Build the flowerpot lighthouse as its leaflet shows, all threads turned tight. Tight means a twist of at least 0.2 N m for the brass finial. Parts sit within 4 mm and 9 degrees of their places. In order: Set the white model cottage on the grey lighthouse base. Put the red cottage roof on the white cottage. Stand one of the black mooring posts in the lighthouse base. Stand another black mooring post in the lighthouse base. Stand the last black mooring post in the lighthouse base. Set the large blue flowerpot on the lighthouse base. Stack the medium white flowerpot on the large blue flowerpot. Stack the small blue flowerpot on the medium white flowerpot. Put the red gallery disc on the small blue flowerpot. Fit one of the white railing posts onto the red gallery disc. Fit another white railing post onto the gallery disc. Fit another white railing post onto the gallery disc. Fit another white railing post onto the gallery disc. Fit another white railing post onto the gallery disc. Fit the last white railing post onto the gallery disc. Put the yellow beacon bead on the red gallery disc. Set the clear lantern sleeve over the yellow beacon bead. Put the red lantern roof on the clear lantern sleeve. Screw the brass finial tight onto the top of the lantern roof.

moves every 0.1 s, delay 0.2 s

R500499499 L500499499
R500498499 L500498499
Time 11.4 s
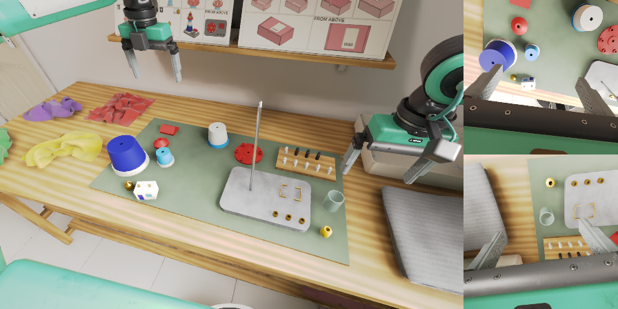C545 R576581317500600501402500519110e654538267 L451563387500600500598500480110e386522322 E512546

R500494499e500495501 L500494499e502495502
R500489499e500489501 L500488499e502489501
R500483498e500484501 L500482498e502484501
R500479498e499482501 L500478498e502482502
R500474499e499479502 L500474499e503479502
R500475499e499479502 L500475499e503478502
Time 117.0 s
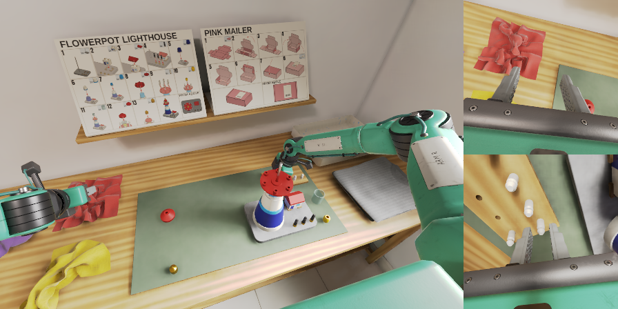C544 R548681397473596500501501400026e608569339 L388626342475567570594500534061e345554239 E485544

hold
hold
R500499498500500500474
hold
R500499499
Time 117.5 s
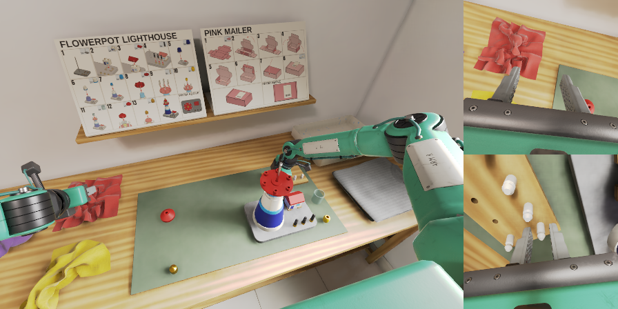C544 R548683397473596501501501400025e607571339 L388626342475567570594500534061e345554239 E485544

hold
hold
hold
R500486499
R500472498
R499455496500498500500
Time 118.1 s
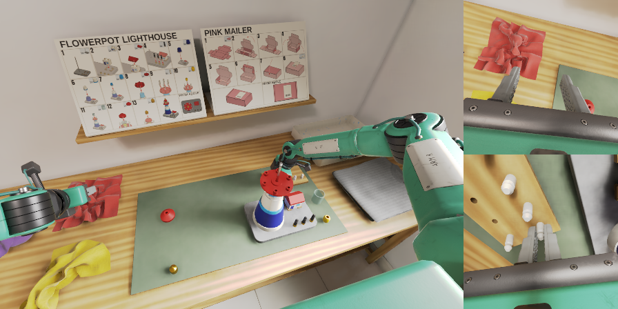C544 R548682397473596500501501400011e608570339 L388626342475567570594500534061e345554239 E485544

R497445492500495500500
R495437487500494500500e519471491
R494436483499494500500e520475488
R493436480499494500500
R492437478500495500500
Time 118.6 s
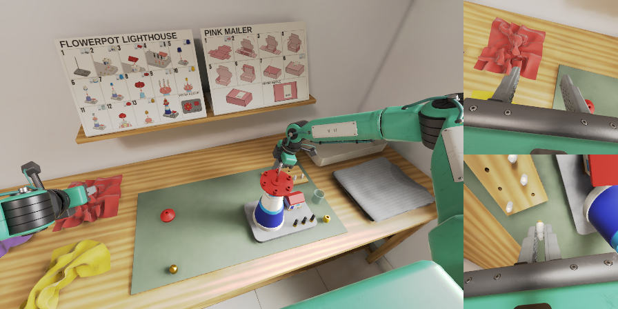C544 R546654392473596499508501400011e618555334 L388626342475567570594500534061e345554239 E485544

R492439474500495500500
R492440470499496500500
R492446465499497500500
R493455462499497500500
R494471465e511488487
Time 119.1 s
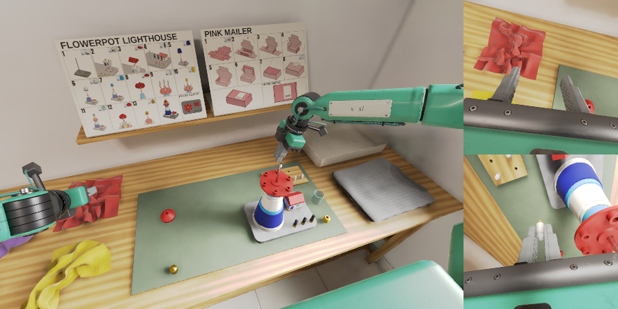C544 R542626380474596497515501401011e626545328 L388627343475567570594500534061e345554240 E485544

R496487471e506493492
R497502480
R499510489
R500511495
R501506498500499500500
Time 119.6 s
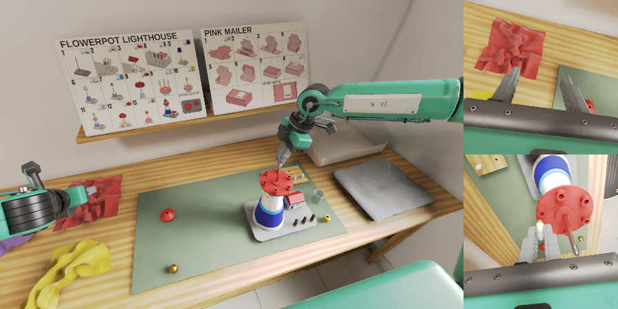C543 R540617366474596496517501402011e632540321 L388626343475567570594500534061e345554240 E485544

hold
hold
hold
R500500499
R500502499500500501500
R500504498
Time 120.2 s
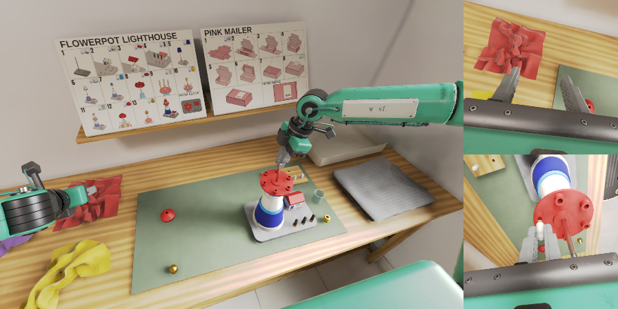C544 R540619365474596496518500402011e632541322 L388626343475567570594500534061e345554240 E485544

R500505498
R500505499
R500505499
R501505499
R501503499
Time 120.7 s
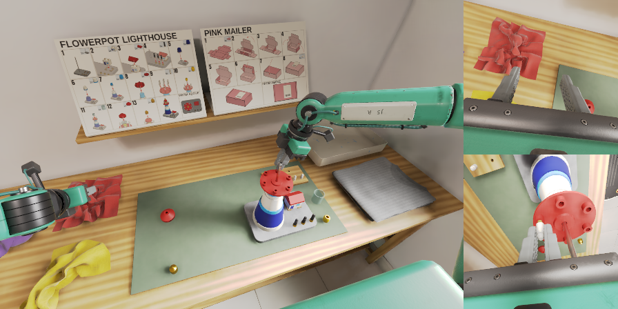C544 R540621365473596495518501402011e632542322 L388626343475567570594500534061e345554240 E485544

hold
hold
R500499498500500500512
hold
hold
hold
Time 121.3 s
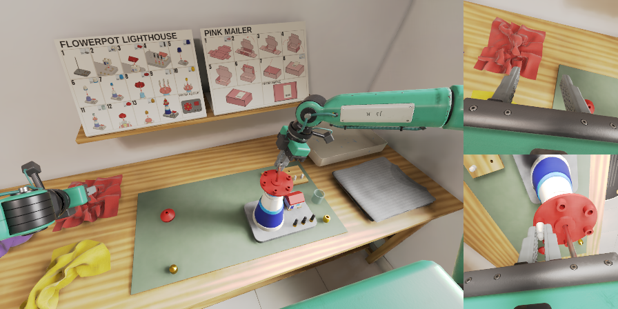C544 R540622365473596495518500402011e632542322 L388626343475567570594500534061e345554240 E485544

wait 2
R504486500
R508474502
R512474505
R516485510501499498500
R523505522501499496500e497499503
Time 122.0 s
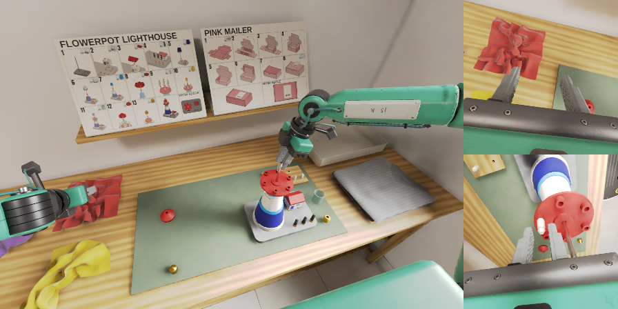C544 R542616366473596495518501402023e634541319 L388626343475567570594500534061e345554239 E485544

R528523533501498494503e491502510
R527540536501498492500e484506517
R522550535502497492500
R515556531503497492500
R511559528503497491500e472525527
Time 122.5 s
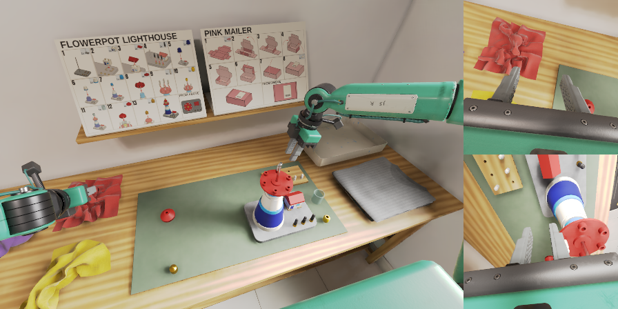C544 R553623379481598496521500402026e631542322 L388626343475567570594500534061e345554240 E485544

R506561525502498492500e470531526
R503562523502498493500e468534525 Le500498502
R500561521503498495500e467533522
R498556518503499496500
R498546510502499497500
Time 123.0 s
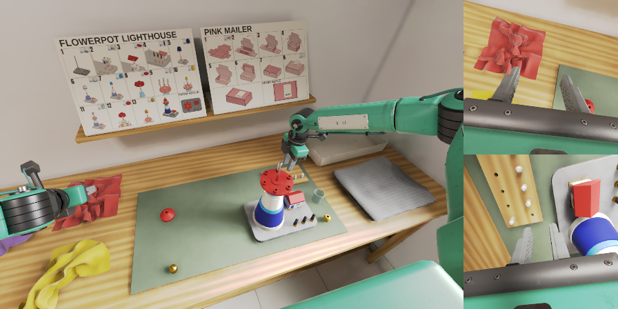C544 R558657395496600499526500403026e614557336 L388626342475567570594500534061e345553239 E485544

R498532504
R499517501
R500507500
R500501499
hold
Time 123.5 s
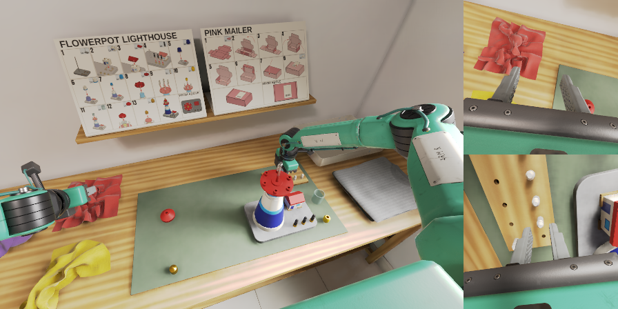C544 R558675399499600500527501404026e607566340 L388626342475567570594500534061e345554239 E485544

hold
hold
R500507499
R500515499
R500519499
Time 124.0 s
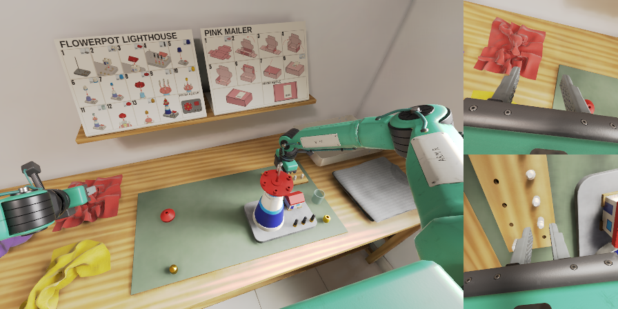C544 R558676399499600501527501404026e607567340 L388626342475567570594500534061e345554239 E485544

R500516500
R501510499
R501503499
hold
R500499499500500500474
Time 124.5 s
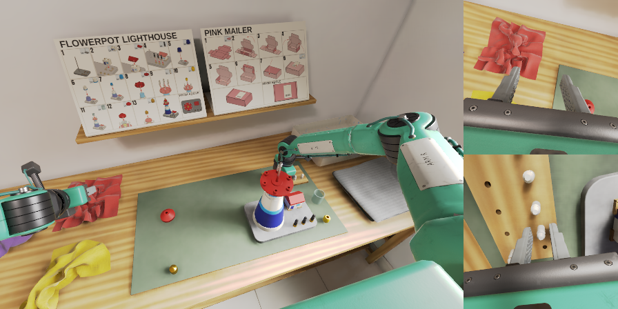C544 R558684399499600501527501404026e604572341 L388626342475567570594500534061e345554239 E485544

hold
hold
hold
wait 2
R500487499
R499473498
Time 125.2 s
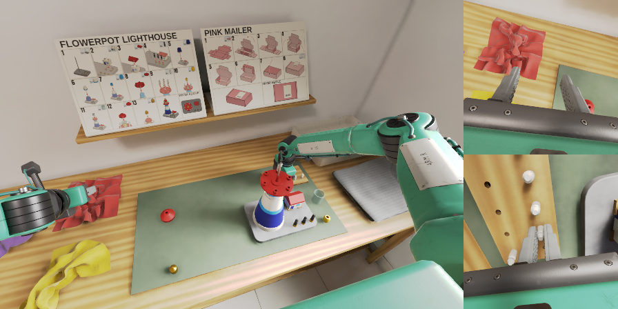C544 R558684400499600500527501404011e604572341 L388626342475567570594500534061e345554240 E485544

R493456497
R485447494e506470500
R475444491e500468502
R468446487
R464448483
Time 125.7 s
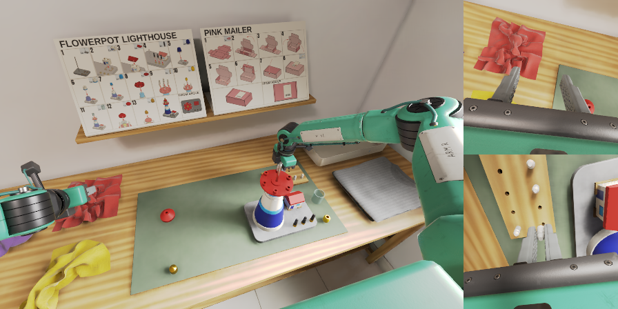C544 R553665398499600501527501404012e608562340 L388626342474567570594500534061e345553239 E485544

R464450479
R465450475
R468451472
R473451467e498473497
R479453463e500473495
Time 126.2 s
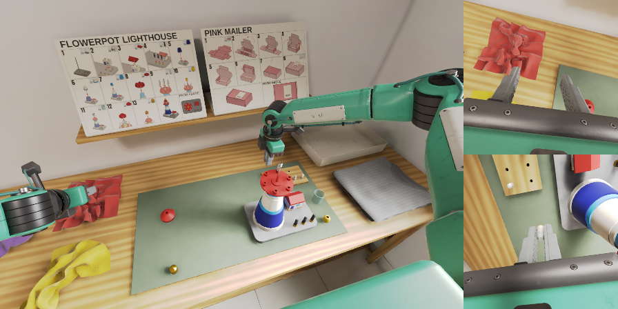C544 R535639388499600501527501404011e607547340 L388626342475567570594500534061e345554240 E485544

R489457459e508477491
R498464459e512482489
R506476465
R509490473
R508503484
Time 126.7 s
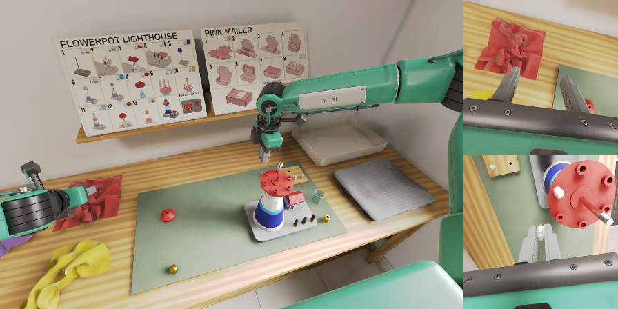C544 R528617368499600501527502404011e611534336 L388626343475567570594500534061e345554240 E485544

R506511492
R503511496
R501506498
hold
hold
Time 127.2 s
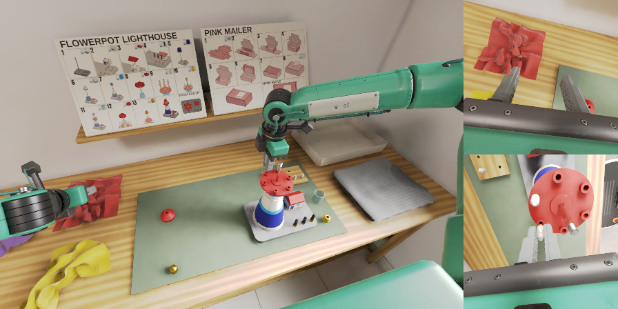C544 R531619362499600500527501404011e615535333 L388626343475567570594500534061e345554240 E485544

hold
hold
R501500499
R501502499500500501500
R501504499
R501505499
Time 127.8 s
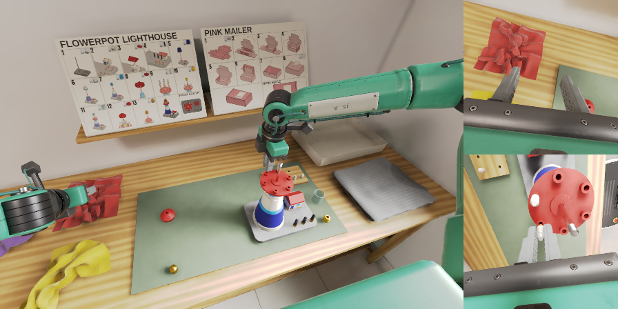C544 R531619362499600500527501404011e615535333 L388626343475567570594500534061e345554240 E485544

R501505499
R500506499
R500505499
R501503499
hold
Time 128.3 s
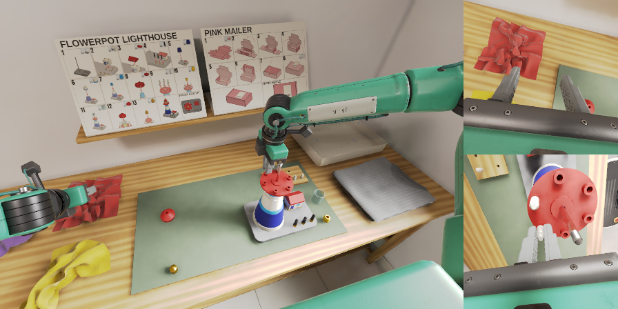C544 R531623362498600500527501404011e615536334 L388626343475567570594500534061e345554240 E485544

hold
hold
R500499499500500501512
hold
hold
hold
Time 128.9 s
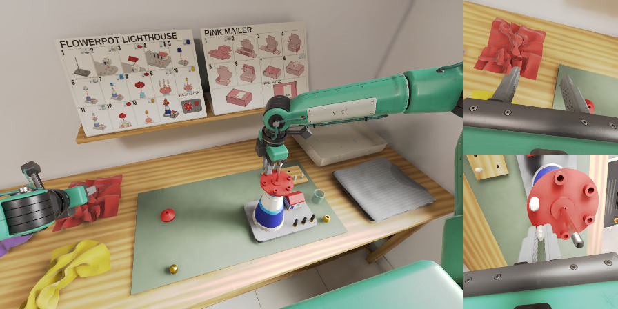C544 R531623362497600500527501404023e616537334 L388626343475567570594500534061e345554240 E485544

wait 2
R501485499
R501472500
R501468507e498486497
R503476516
R510490531
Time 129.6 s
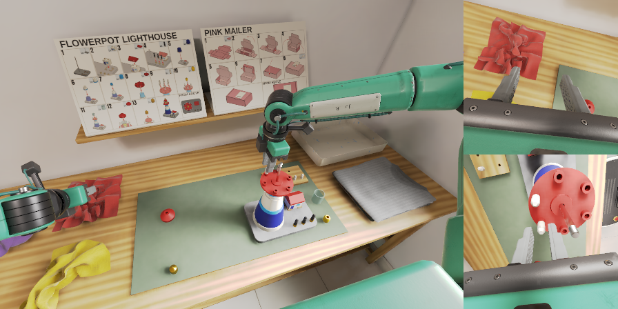C544 R531616363497600500527501404023e616533332 L388626343475567570594500534061e345554240 E485544

R519505544500500499503
R528521547
R534532542
R537541536
R537546530e501523504
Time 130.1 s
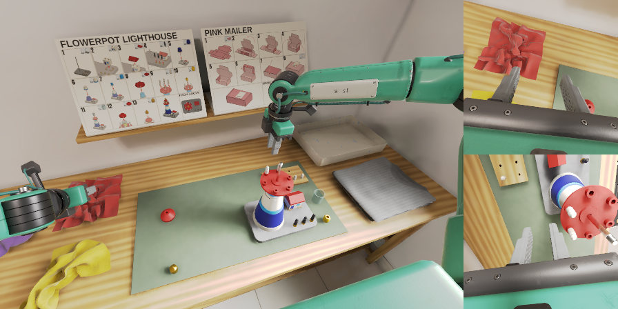C544 R538615380498600500527500404026e616536333 L388626343475567570594500534061e345554240 E485544

R536549525e498521505
R534552522e495525507
R531556518501500499500
R528558514
R523560510
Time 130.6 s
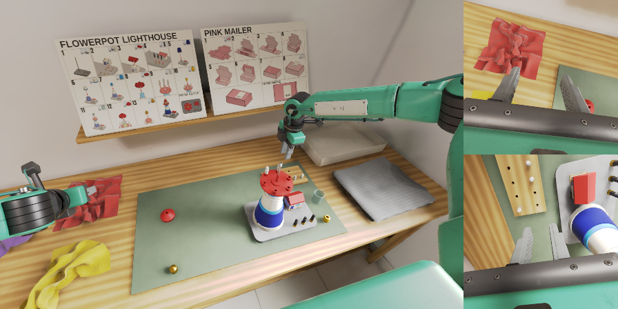C544 R557643397498600500527500404026e616551335 L388626342475567570594500534061e345554240 E485544

R518559507
R510550503
R504537500
R501520499
R500508499
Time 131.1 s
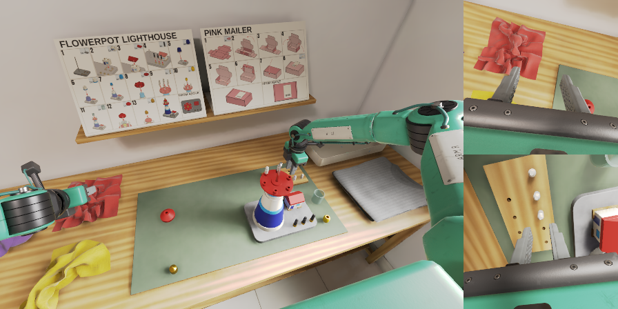C544 R566672402499600500527500404026e611566338 L388626342475567570594500534061e345554239 E485544

hold
hold
hold
R500507499
R500515499500501499500
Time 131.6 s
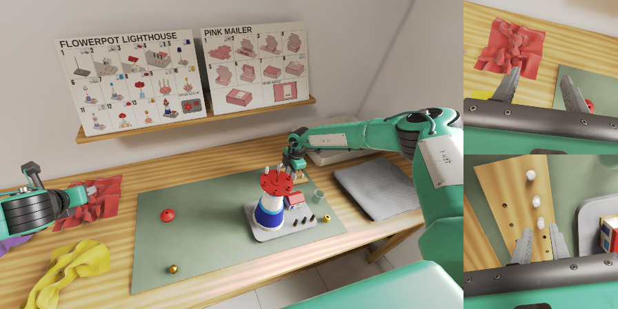C544 R567676402499600500527501404026e610567338 L388626342475567570594500534061e345554239 E485544

R500519498
R500516499500500500500
R501509499
R501504499
R500500499
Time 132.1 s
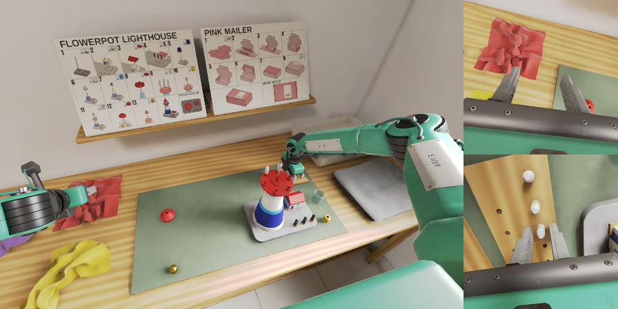C544 R567683402499600500526500403026e608572339 L388626342475567570594500534061e345554239 E485544

hold
R500499499501500500474
hold
R500499499500500500500
hold
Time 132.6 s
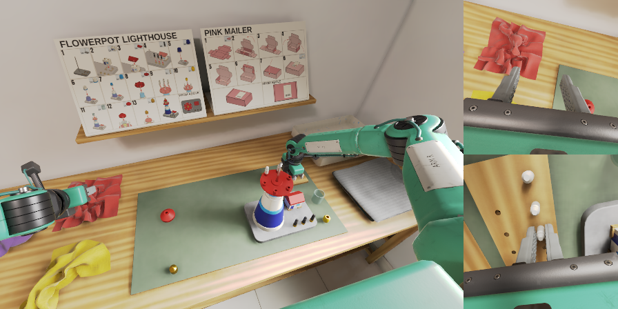C544 R567684402499600501526501404011e607572339 L388626342475567570594500534061e345554239 E485544

hold
hold
R501487499e500490501
R501473498e506481499
R500460493
R498454485
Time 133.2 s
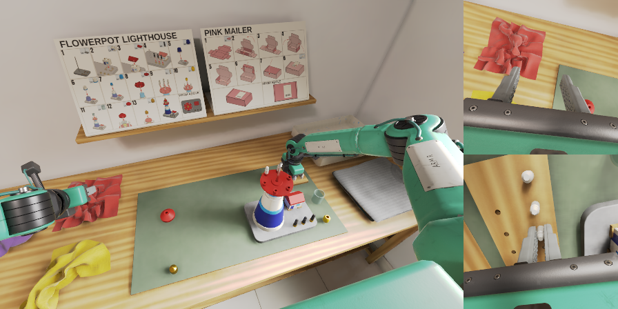C544 R567683402499600501526501404011e607571339 L388626342475567570594500534061e345554239 E485544

R497448477
R496446470
R494446465e529478479
R493446463e528484478
R492447463
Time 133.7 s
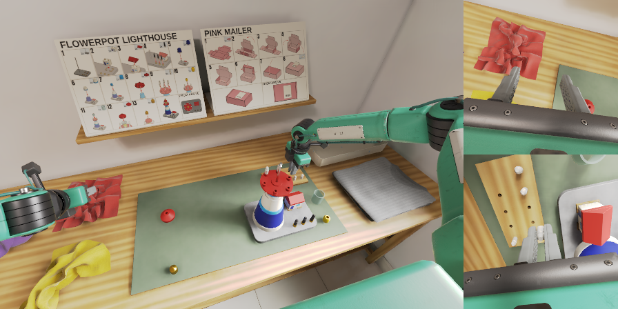C544 R565656392499600501526502404011e623554331 L388626342475567570594500534061e345554239 E485544

R490447463
R488450461
R486451460
R482455462
R480462464e501486496
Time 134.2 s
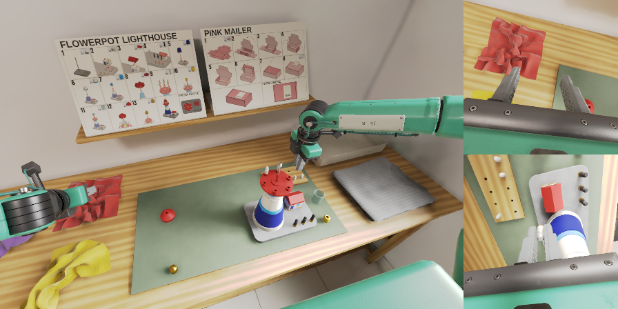C544 R561631375499600501526502404011e633547322 L388626343475567570594500534061e345554240 E485544

R479475472e496487502
R480489481
R485503490
R491512496
R497512498
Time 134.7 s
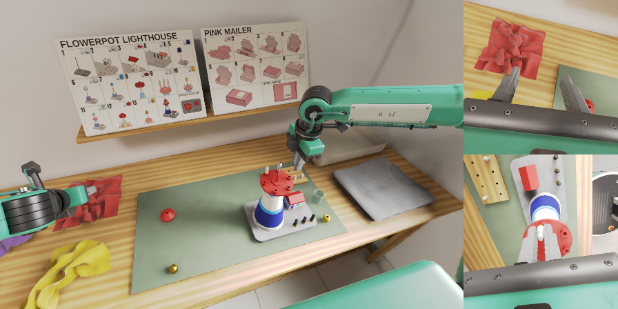C543 R551615359500600501526501404011e634541320 L388626343475567570594500534061e345554240 E485544

R500506498
R501501499
hold
hold
hold
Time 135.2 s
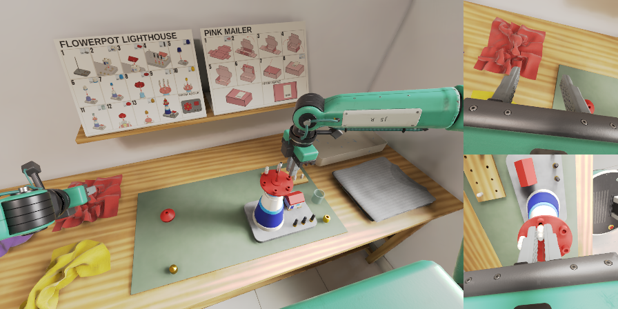C544 R549619358499600501526501404011e632542321 L388626343475567570594500534061e345554240 E485544

R500501499
R500502499500500501500
R500504499
R500505499
R500505498
R500505498
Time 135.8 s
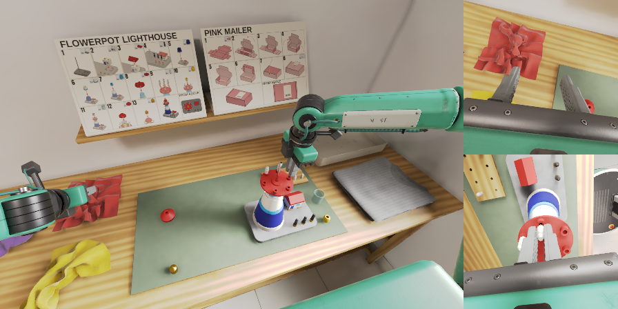C544 R549620358499600500526501404011e632543321 L388626343475567570594500534061e345554240 E485544

R501505498
R501503499
hold
hold
R500499499500500500512
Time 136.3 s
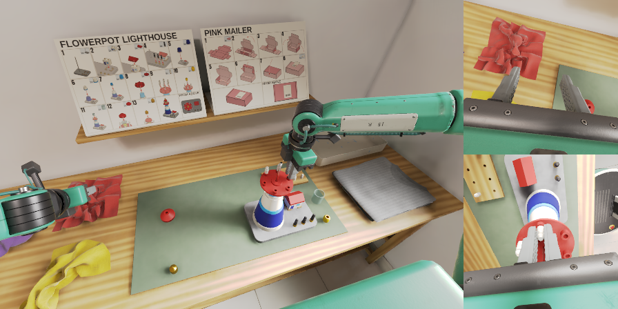C544 R549623358499600500526501404011e632544322 L388626343475567570594500534061e345554240 E485544

hold
hold
hold
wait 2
R500486499
R500473500
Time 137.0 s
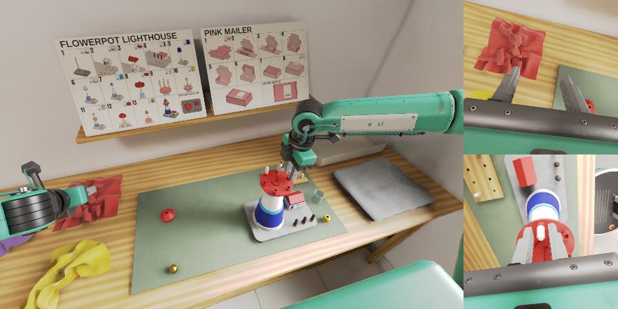C544 R549623358499600500526501404023e632544322 L388626343475567570594500534061e345554240 E485544

R500470506e498487499
R500478514
R499491531
R498506546500500500503
R498521553
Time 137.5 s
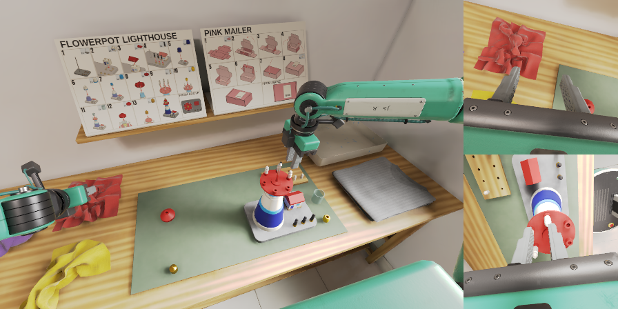C543 R549612363498600500527501404023e632540322 L388626343475567570594500534061e345554240 E485544

R497532552
R497541548e469515526
R498546543501500499500e466518526
R498549538e469523522
R498552535e468529521
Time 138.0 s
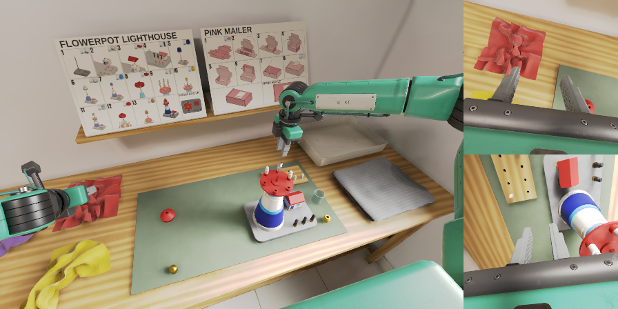C544 R547630391499600500526500404026e616546335 L388626342475567570594500534061e345554240 E485544

R498555532e468533519
R498558528e467536516
R499560522e469538512
R499558517e468537510
R500548509e475533506
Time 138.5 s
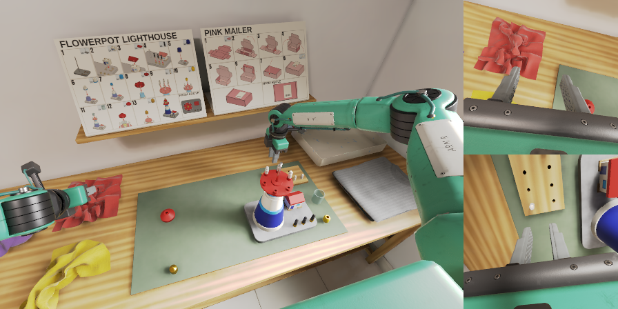C544 R545659407499600500526500404026e600562343 L388626342475567570594500534061e345553239 E485544

R500536503e482526503
R501521500
R500509499
R501502499
hold
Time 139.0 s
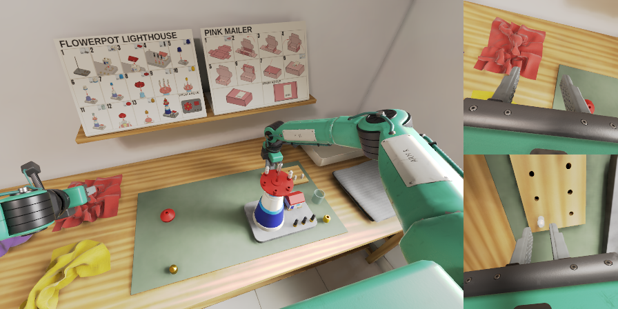C544 R545675410499600500526500404026e593573345 L388626342475567570594500534061e345553239 E485544

hold
R501507499
R501515499
R501519498
R500515499
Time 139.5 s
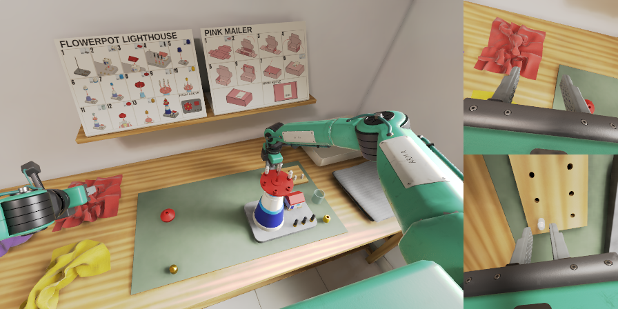C544 R545678410499600500526500403026e592574345 L388626342475567570594500534061e345554239 E485544

R500509499
R500504499
hold
hold
R501499499500500500474
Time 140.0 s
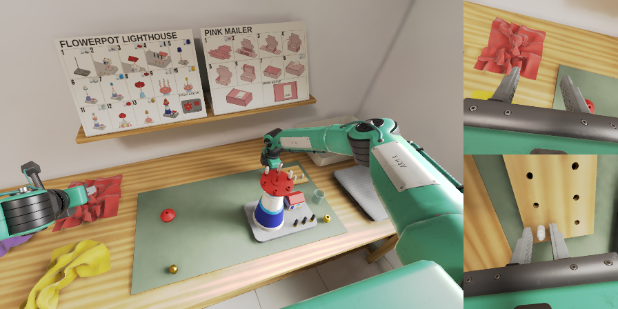C544 R545684410499600500526500403026e590578345 L388626342475567570594500534061e345554239 E485544

hold
hold
hold
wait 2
R500487499
R501474498
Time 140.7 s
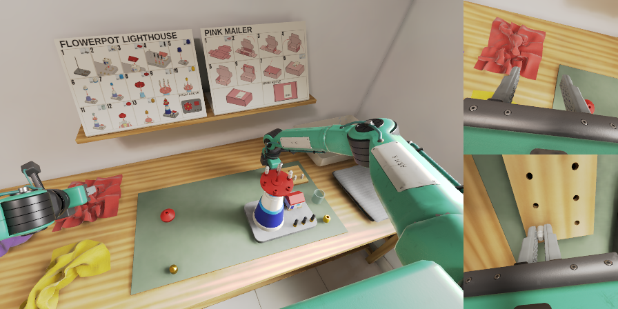C544 R545684410499600500526500403011e590578345 L388626342475567570594500534061e345554239 E485544

R504457495500499500500
R507447489500498500500
R511443481500498500500
R515446473500498500500
R517450466499497500500e538467482 Le501501503
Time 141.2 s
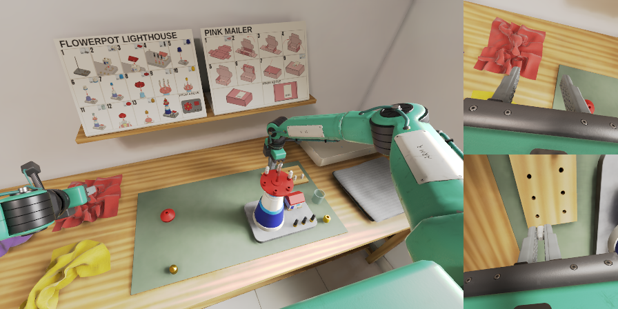C544 R547665407499600501528501404011e598568344 L388626342475567570594500534061e345554239 E485544

R518452462499497500500e537469479
R518454459499497500500 Le501500503
R518457456499496500500
R516458454499496500500
R514460452499497500500
